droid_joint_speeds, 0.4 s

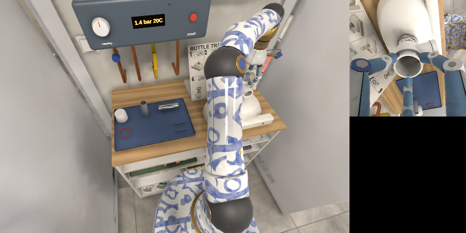R joints -2 47 -60 65 38 88 173, 542 -257 237, -2 -1 -100, -74 67 1, 43, tips 0 -28 146, 26 15 146, -27 16 146. Torso joints 497. Base. Camera 14 141 713, 60 -9 -80, -14 -99 0

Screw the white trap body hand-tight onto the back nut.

[0.01, -0.01, 0.01, 0.00, 0.00, 0.00, -0.03, 0.70, 0.000, -0.057, 0.024, 0.071, 0.036, 0.036, -0.064, 0.039, 0.032, 0.000, 0.000, 0.000, 0.000]
